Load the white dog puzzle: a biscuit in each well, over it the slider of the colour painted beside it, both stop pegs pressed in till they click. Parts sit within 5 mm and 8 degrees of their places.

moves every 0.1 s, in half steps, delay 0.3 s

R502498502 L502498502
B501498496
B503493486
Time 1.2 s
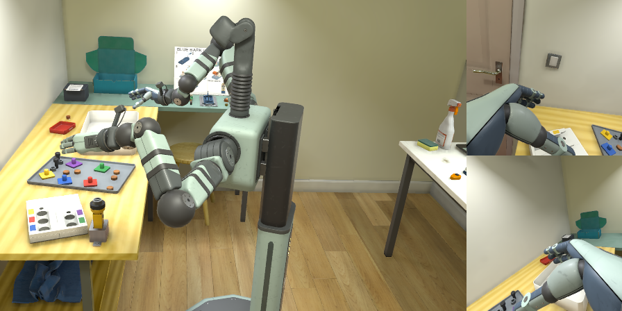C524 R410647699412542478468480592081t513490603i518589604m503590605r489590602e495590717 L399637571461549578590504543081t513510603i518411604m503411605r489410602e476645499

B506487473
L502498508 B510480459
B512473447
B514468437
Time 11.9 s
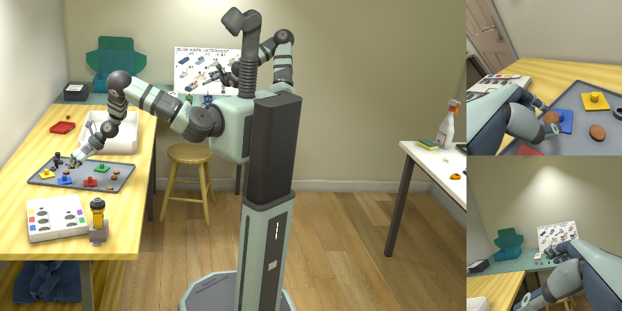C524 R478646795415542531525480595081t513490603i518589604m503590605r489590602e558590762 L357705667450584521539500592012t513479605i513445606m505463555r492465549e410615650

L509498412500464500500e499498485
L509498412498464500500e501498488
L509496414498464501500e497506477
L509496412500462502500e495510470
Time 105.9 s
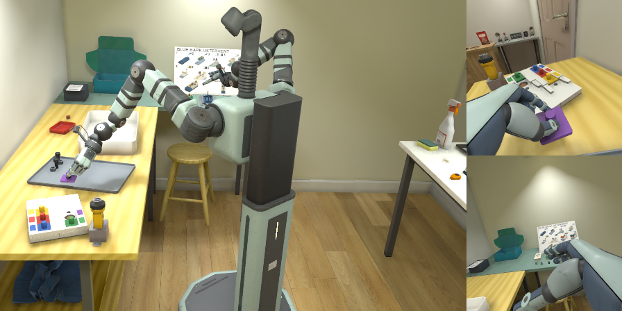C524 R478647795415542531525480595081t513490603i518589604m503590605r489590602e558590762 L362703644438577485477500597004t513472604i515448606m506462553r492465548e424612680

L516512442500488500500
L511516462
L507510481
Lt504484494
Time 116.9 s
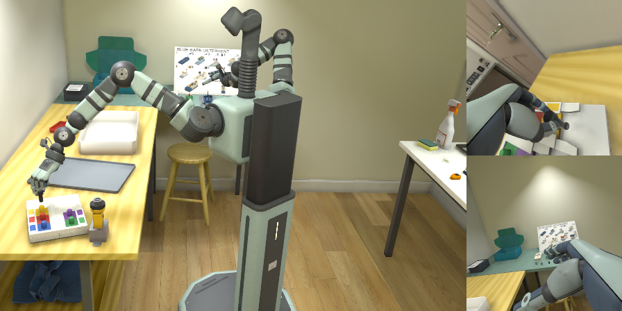C524 R478646795415542531525480595081t513490603i518589604m503590605r489590602e558590762 L348702609485599505536500593007t512474604i513446605m505463553r491464547e414608649

L501506502503500503500
L501516504507500504500
L503518503
L504514501
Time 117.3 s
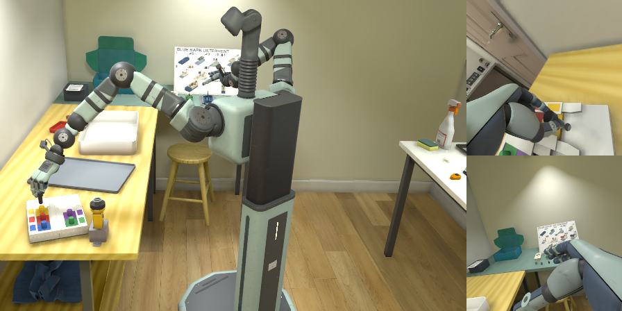C524 R478647795415542531525480595081t513490603i518589604m503590605r489590602e558590762 L348702609485599506536500593007t512474604i513446605m505463553r491464547e414608648

L502510500
L502508500
L502510499
L502512499
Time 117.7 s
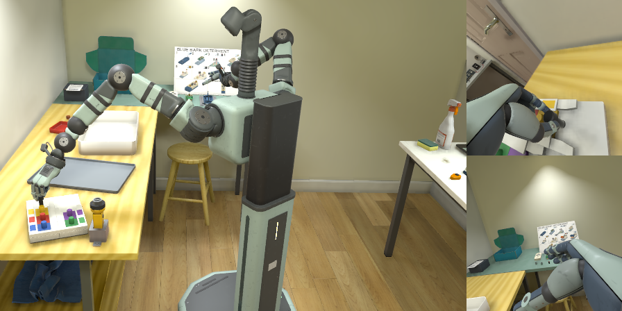C524 R478646795415542531525480595081t513490603i518589604m503590605r489590602e558590762 L348706609484598508536498593007t512474604i513446605m505463553r491464547e413609647

hold
hold
hold
L502498500
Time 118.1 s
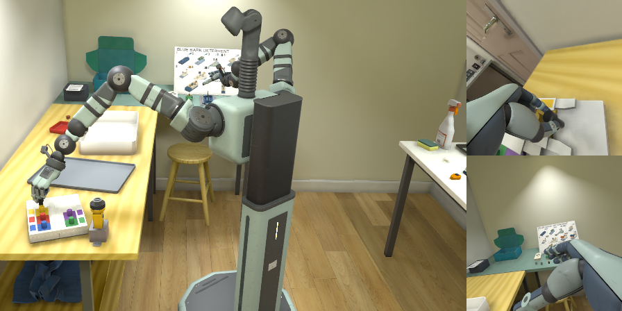C524 R478646795415542531525480595081t513490603i518589604m503590605r489590602e558590762 L348708609483598508536498593007t512474604i513446605m505463553r491464547e412611647

L504488501
L502480500
L502476500
L504482499
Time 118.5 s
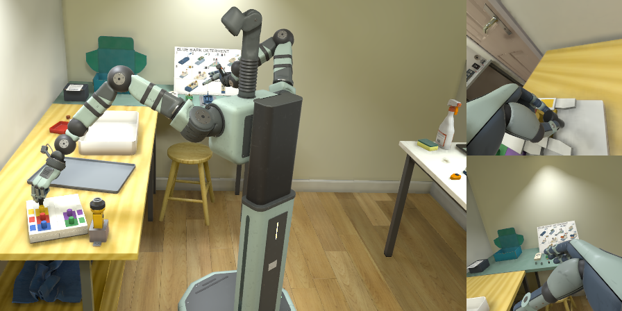C524 R478647795415542531525480595081t513490603i518589604m503590605r489590602e558590762 L348707609484598508536498593007t512474604i513446605m505463553r491464547e412610647

L504492499
hold
hold
L502506500494500499500
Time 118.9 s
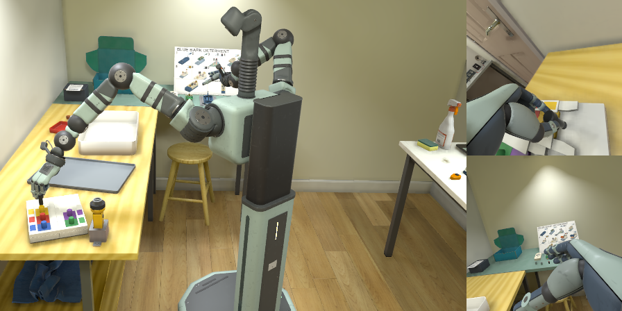C524 R478646795415542531525480595081t513490603i518589604m503590605r489590602e558590762 L348704609484598508536498593007t512474604i513446605m505463553r491464547e413608647

L502512500490500500500
L501514502e492522523
L502512500
L502510499
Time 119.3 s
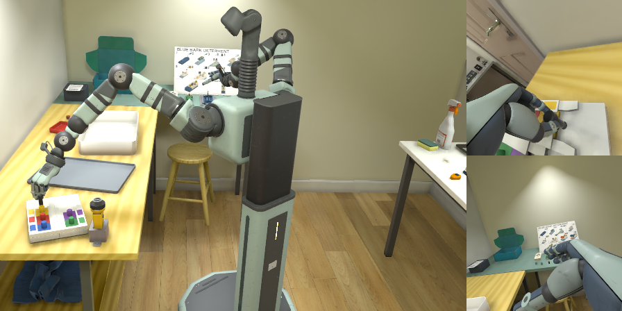C524 R478646795415542531525480595081t513490603i518589604m503590605r489590602e558590762 L348706609484599505536501593007t512474604i513446605m505463553r491464547e413610649

L502510499
L502506500t503483495r500499500
hold
hold
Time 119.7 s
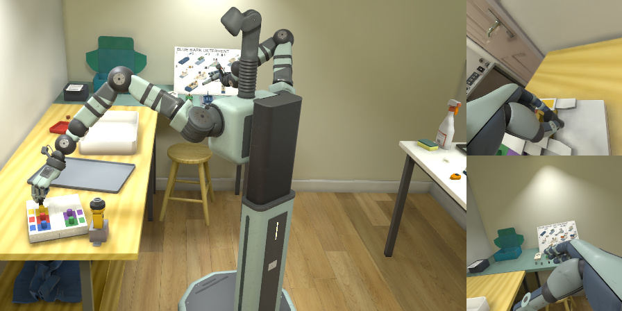C524 R478646795415542531525480595081t513490603i518589604m503590605r489590602e558590762 L348708609484599504536502593007t512474604i513446605m505463553r491464547e412612651

hold
L502506499t502479492i504521492
L504514499t504468484i507531484r500501501
L504518499t505464480i508536480
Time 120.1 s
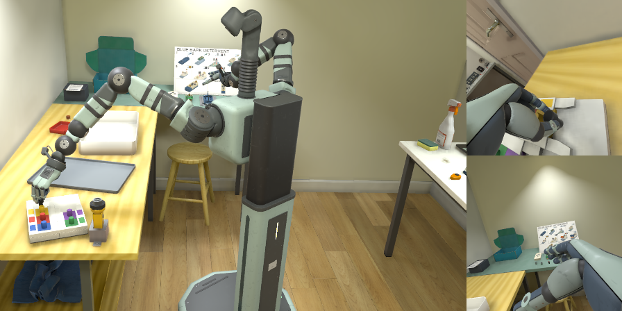C524 R478647795415542531525480595081t513490603i518589604m503590605r489590602e558590762 L348708609484599504536502593007t513474605i513446605m505463553r491463547e412613650

L502516499t505464480i507536479
L504514499
L504512499r500499499
hold
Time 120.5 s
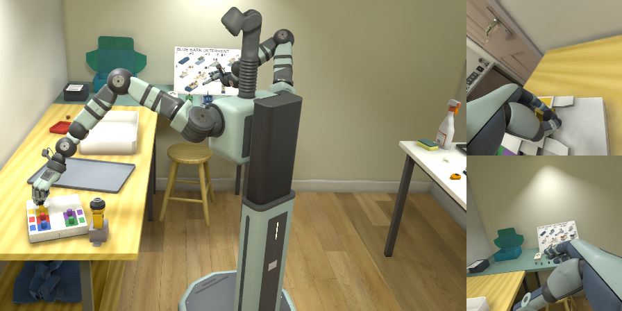C524 R478646795415542531525480595081t513490603i518589604m503590605r489590602e558590762 L348710609484599504536502593005t513472604i513446605m505463553r491464547e411614650

hold
L504518499
L504524499
L505528497
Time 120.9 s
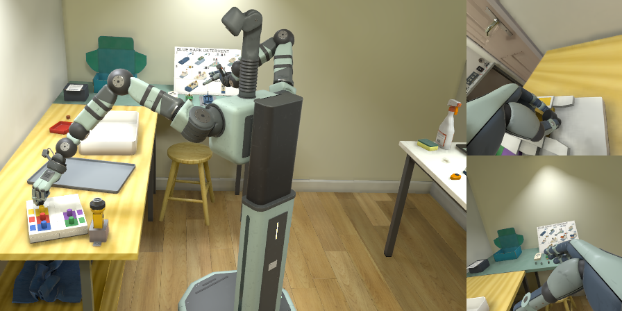C524 R479647795415542531525480595081t513490603i518589604m503590605r489590602e558590762 L348711609483599504536503593005t514472604i513446605m505463553r491463547e411614650

L505526497
L505528497
hold
hold
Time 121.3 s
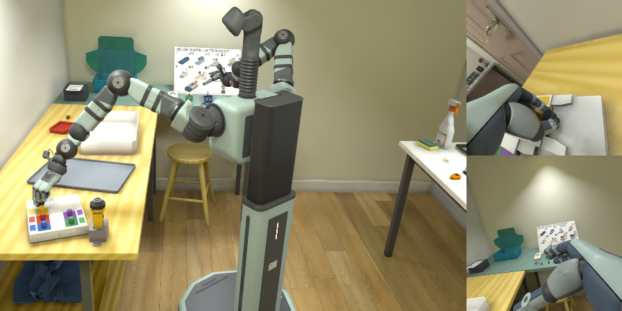C524 R479647795415542531525480595081t513490603i518589604m503590605r489590602e558590762 L348712609483598503536503593005t514472604i513446605m505463553r491463546e410616651

L505524495
L505522495t502472487i505528487
L505514497t501490497i502510497
L502508499t500501500i499500500
L500502500i499500500
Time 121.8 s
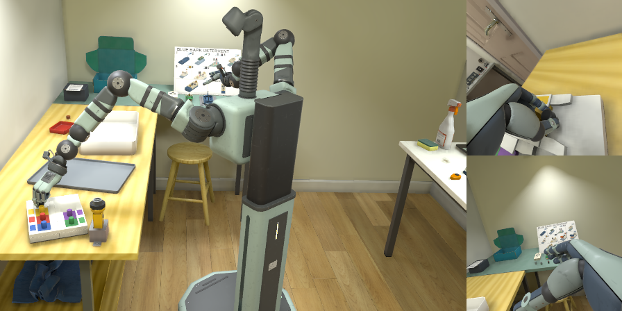C524 R479647796415542531525480595081t513490603i518589604m503590605r489590602e558590762 L348712609483598503536503593005t515472604i513446605m505463553r491463546e410616650

L500498500t499501500i499500500
L502494500
Lt500502500i500498500
L504494499t499508500i500493500m500500502r500501502
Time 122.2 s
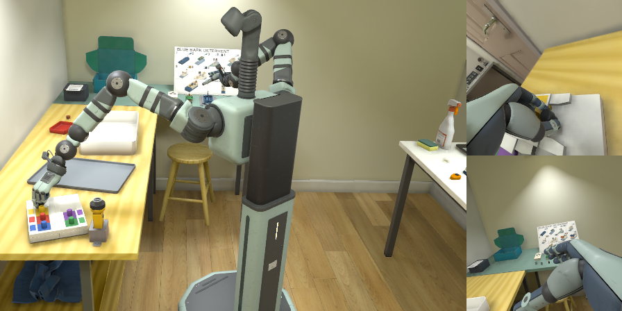C524 R478647795415542531525480595081t513490603i518589604m503590605r489590602e558590762 L348713609484599504536502593008t515474604i512443605m505463553r491463546e410616650

L502492500t499513500i501488500m500500505r500501504
L501474502t499511500i501491500r500501504
L500454508i500493500m500500505r500501505
L497442530500506500500i500498500m500500504r501501504
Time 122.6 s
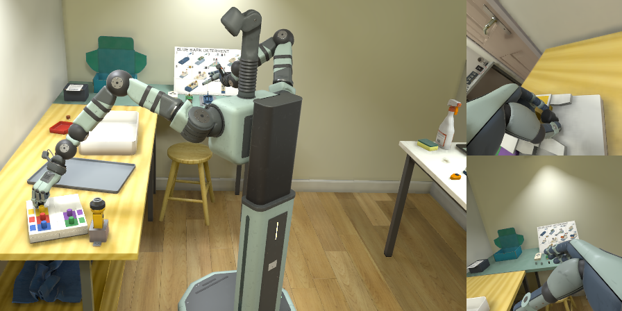C524 R478646795415542531525480595081t513490603i518589604m503590605r489590602e558590762 L348712609484599504536502593018t514481604i512438605m505463555r491464548e410615650

L490440557500512500500i500501500m500501504r501501504
L485458585500520500500i500502500
L483480601500524500500
L482494607500528498500
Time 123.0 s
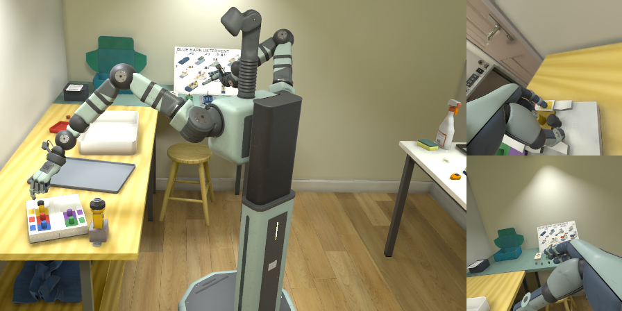C524 R478646795415542531525480595081t513490603i518589604m503590605r489590602e558590762 L346701616484599505540502592027t513487604i513432605m505463561r492466554e415608654

L480496606500532498500
L480496606500534500500
L480494608502534500500
L480494606502534500500
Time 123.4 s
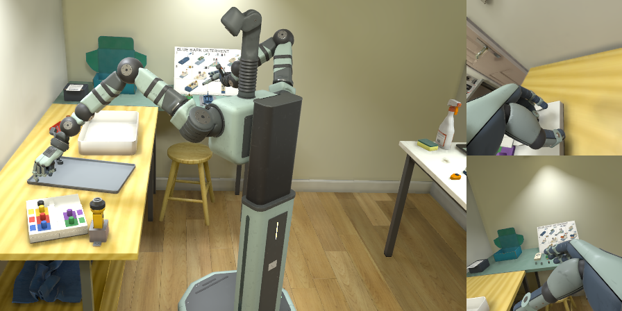C524 R478647795415542531525480595081t513490603i518589604m503590605r489590602e558590762 L343699635486599507554502584026t513488604i513433605m505464562r492466555e417606660

L480494606500534500500
L480494608500534500500
L480496606502534499500
L480496606502534499500e503528532
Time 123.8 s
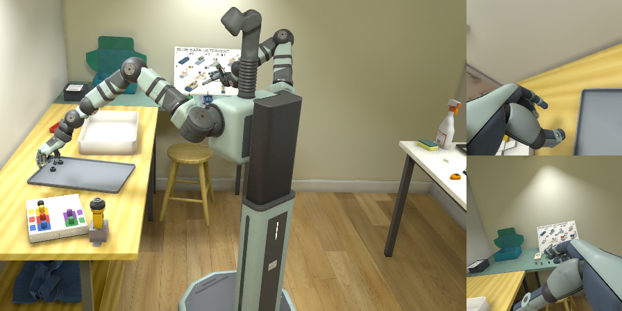C524 R478646795415542531525480595081t513490603i518589604m503590605r489590602e558590762 L338698658489599511574501567026t513488604i513433605m505464562r492466555e420608668

L480496606500532500500
L481496604500528500500
L481496604502526500500
L483498593502522500500
